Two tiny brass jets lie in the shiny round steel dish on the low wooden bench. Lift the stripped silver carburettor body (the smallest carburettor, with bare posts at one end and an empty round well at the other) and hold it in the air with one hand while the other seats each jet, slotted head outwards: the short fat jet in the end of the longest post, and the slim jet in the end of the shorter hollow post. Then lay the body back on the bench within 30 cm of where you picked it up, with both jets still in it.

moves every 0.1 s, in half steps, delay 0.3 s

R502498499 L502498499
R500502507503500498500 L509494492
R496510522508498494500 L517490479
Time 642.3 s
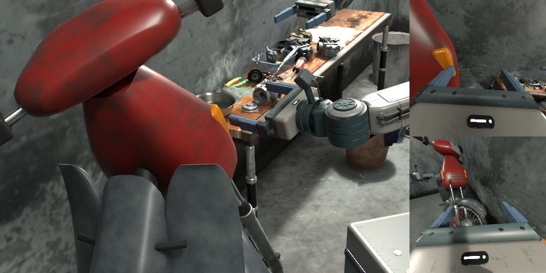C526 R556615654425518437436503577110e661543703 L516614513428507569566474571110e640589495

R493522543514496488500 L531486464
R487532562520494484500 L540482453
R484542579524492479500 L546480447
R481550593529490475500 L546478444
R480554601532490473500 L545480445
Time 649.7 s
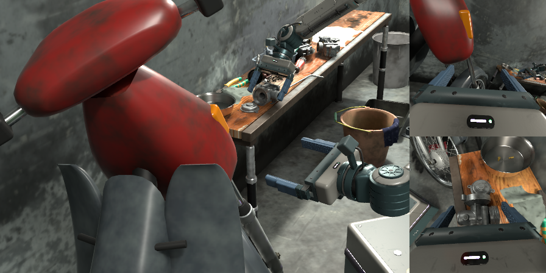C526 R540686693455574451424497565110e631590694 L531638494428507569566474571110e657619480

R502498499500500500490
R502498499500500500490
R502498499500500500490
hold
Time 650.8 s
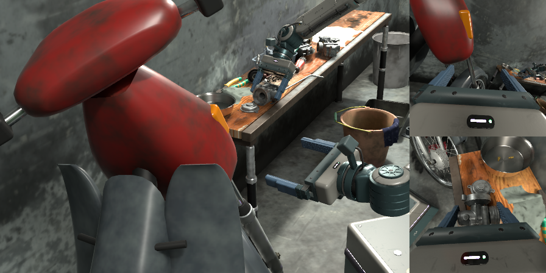C526 R540686693454574451424497566087e631589694 L531638494428507569566474571110e657619480

R534404443490504485500 L532506522491506526500
R533424402485508474500 L536508524490508528500
R532454369479510466500 L539510529488510532500
R528470357476512461500 L544510533486510536500
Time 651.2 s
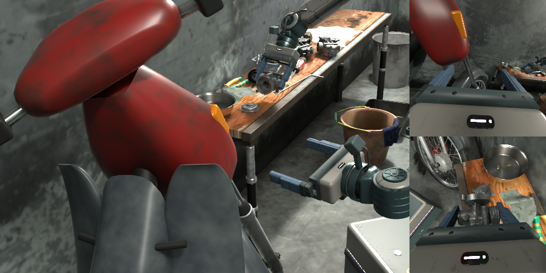C526 R543676693455575451425497566087e637579703 L534638496429504570569481570110e658619481

R527480353474512459500 L550512538484510540500
R525482352474512459500 L556512539483510543500
R526482351476512458500 L557514541483512543500
R523482350476512458500 L558514542483512543500
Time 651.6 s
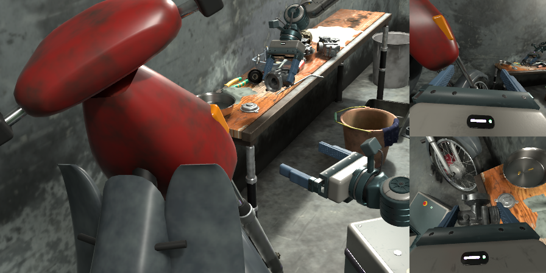C526 R549666671467576444431520569087e641572708 L541640501433496574574501567110e661620483

R523482350476512458500 L558514542482514544500
R523482350477512460500 L558514542483512546500
R523480350477512460500 L558516542483514546500
R523478350476514458500 L558516542483512546500
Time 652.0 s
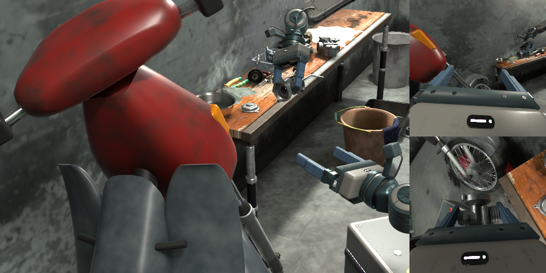C526 R552664649479575437442543570087e643582701 L549643508439489579575524562110e665621487

R523478350476514458500 L557514541483512543500
R523480350476512458500 L556516539483512543500
R523480350474512459500 L554514536484512540500
R522478352474512459500 L551514535486512539500
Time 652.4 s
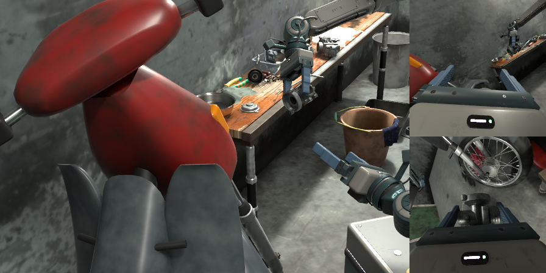C526 R557662622492568427463566566087e644596687 L559646516450482585568552551110e667621491

R522478352474512459500 L547514533488510535500
R522478352476512458500 L543512531488510532500
R522478352476512458500 L539512529489508530500
R521478354476514458500 L537510526488508528500
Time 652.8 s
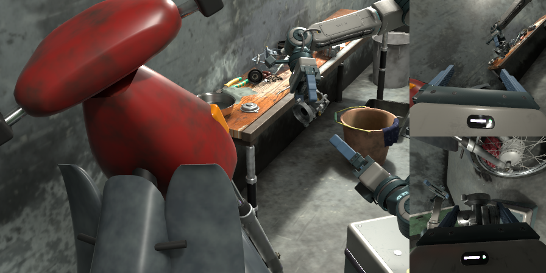C526 R560659596502558418485581557087e645609667 L568649522460480589557571542110e669621494

R520476355477514460500 L532508529490508524500
R520478360477512463500 L525504533490506521500
R518478374479510466500 L517500539492504517500
R515482391481508469500 L509498542495504513500
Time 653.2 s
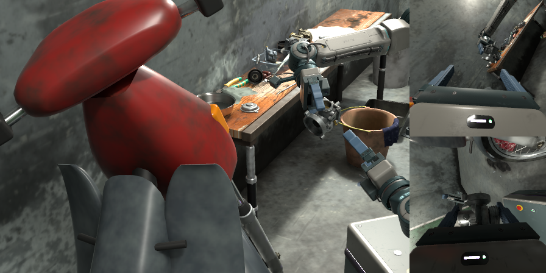C526 R563656575507546412507588547087e646618645 L574651527467479592547581535110e670621496

R513484413485508474500 L502496538
R510488433489506481500 L497494534
R506490459492504488500 L496494522
hold
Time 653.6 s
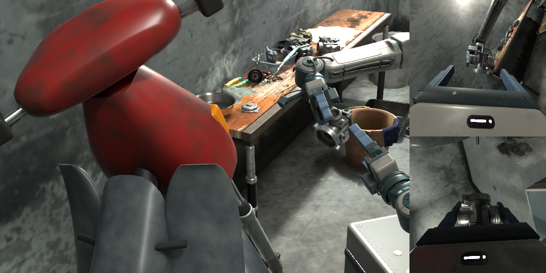C526 R567653551510532406530589534087e648621624 L577651533473480594538588529110e671621500

R502496496
hold
hold
hold
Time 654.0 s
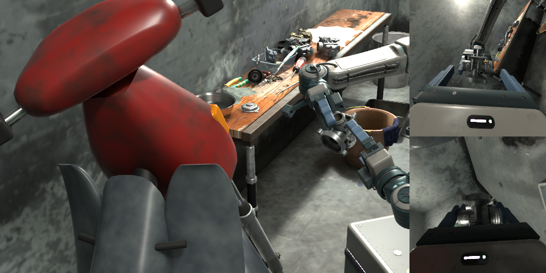C526 R567652544510527404537588529087e649621616 L576651537473481594537588529110e670622504

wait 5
R501498502 L501496502
hold
hold
L501498502
hold
hold
L496492522
L490488546
L485482566501502502500
L484482569
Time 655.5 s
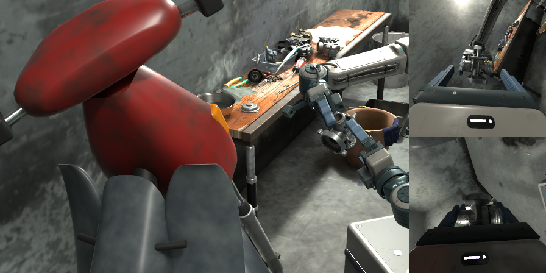C526 R567652544510527404537588529087e649621616 L576651537473481594538588529110e670622504

L486484561501502502500
L488488547
L494492526
L497494514
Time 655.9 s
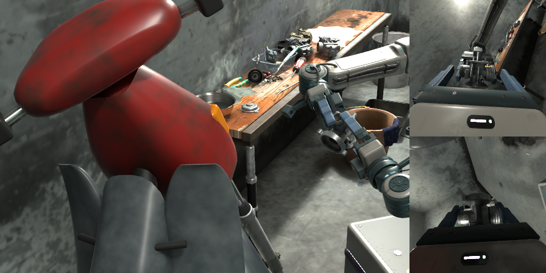C526 R567652544510527404537588529087e649621616 L574649546474480594537588529110e669621511

hold
L501496502500502500460
L502498499500502500460
L502498499500500500460
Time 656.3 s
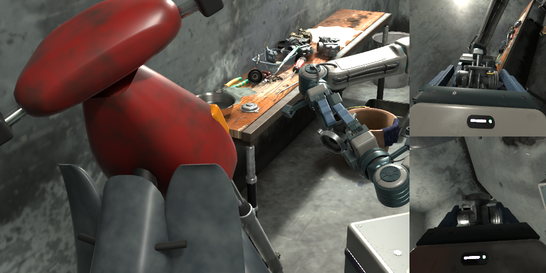C526 R567652544510527404537588529087e649621616 L572647552474480595537588529110e667621516

hold
L503498501500500500460
L503498501501500502460
L503498501500500500490
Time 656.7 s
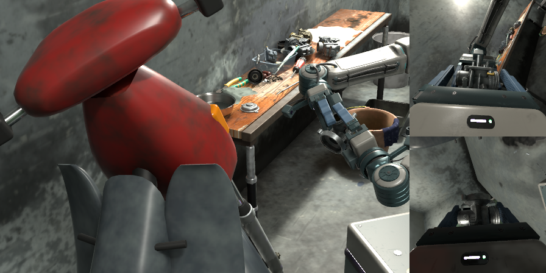C526 R567652544510527404537588529087e649621616 L572647552475480595538588529109e667621516

L502498499500500500490
L502498499500500500490
hold
hold
R501496502
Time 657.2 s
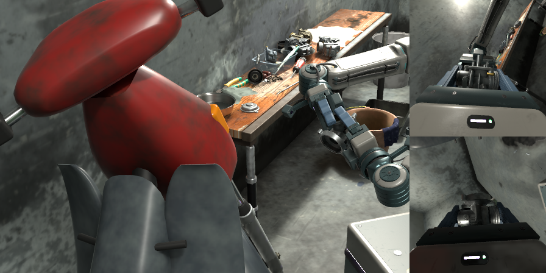C526 R567652544510527404537588529087e649621616 L572647552475480595537588529087e667621516

hold
hold
hold
hold
R501498502500500500521
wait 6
L501496502
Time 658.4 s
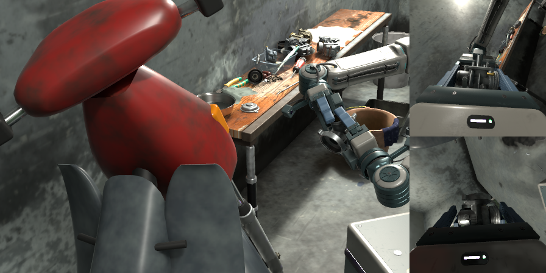C526 R567652544510527404537588529108e649621617 L572648552475480595538588529087e667621516

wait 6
R499492520
R498486543
R493478575
R487476598504500502460
R474484617512502511460
